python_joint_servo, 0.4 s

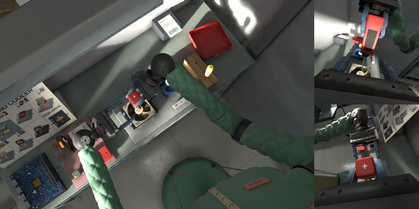R joints 17 2 -26 114 55 -101 131, 604 118 1090, -11 72 -68, 99 16 0, 42. L joints -4 20 -1 112 94 -77 110, 595 166 1022, 15 -97 -21, -99 -16 0, 81. Torso joints 920. Base. Camera 330 166 2135, 19 -12 -97, -50 -87 0
right.servo_j([0.295, 0.040, -0.452, 1.982, 0.962, -1.757, 2.291])
right.gripper.move(0.042)
left.servo_j([-0.069, 0.346, -0.018, 1.961, 1.633, -1.342, 1.922])
left.gripper.move(0.081)
torso.move(0.920)
base.move(0.000, 0.000, 0.000)

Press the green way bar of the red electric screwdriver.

right.servo_j([0.295, 0.040, -0.452, 1.983, 0.962, -1.758, 2.292])
right.gripper.move(0.031)
left.servo_j([-0.042, 0.302, -0.087, 1.938, 1.571, -1.301, 1.926])
